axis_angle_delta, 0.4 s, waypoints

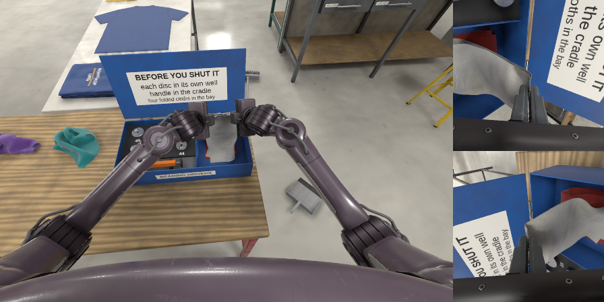R 637 -27 212, 70 34 -63, -65 -6 -75, 2. L 628 64 211, 74 -21 -64, 66 6 75, 2. Base. Head 0 56. Camera 127 0 749, 55 0 -83, 0 -100 0

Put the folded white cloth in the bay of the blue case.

right position: 10.4 0.9 -5.7; rotation: -0.08 1.00 0.02 9.9
left position: 10.3 1.0 -5.6; rotation: -0.09 1.00 -0.02 9.6; gripper: 0.3
